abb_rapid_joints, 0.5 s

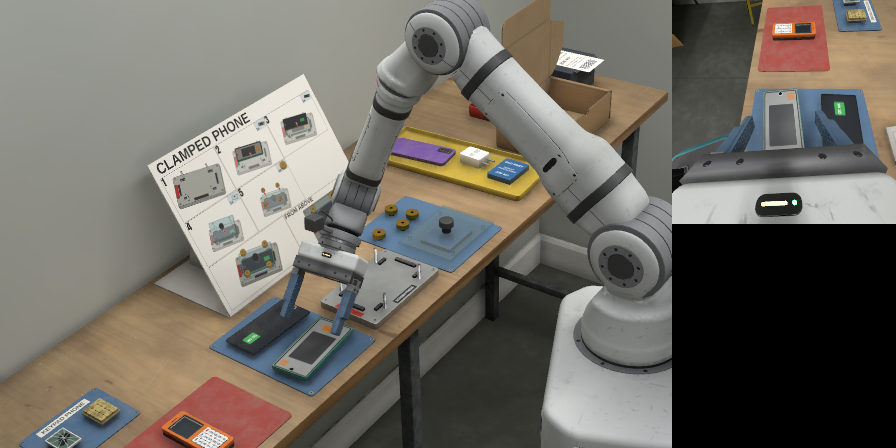R joints 23 46 110 63 52 31, 567 -42 66, 21 68 -70, 96 -29 0, 88. Torso joints 541. Base. Camera 68 1346 1175, 26 -81 -53, -96 -26 -7
MoveAbsJ [22.9,45.7,110.0,63.4,52.5,30.9], vmax, fine, tool0;
g_MoveTo 88.0;
Set_torso [541.3];
Set_base [0.0,0.0,0.0];

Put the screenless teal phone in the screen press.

MoveAbsJ [22.0,49.8,109.7,66.8,50.6,26.7], vmax, fine, tool0;
Set_base [0.1,0.0,0.0];
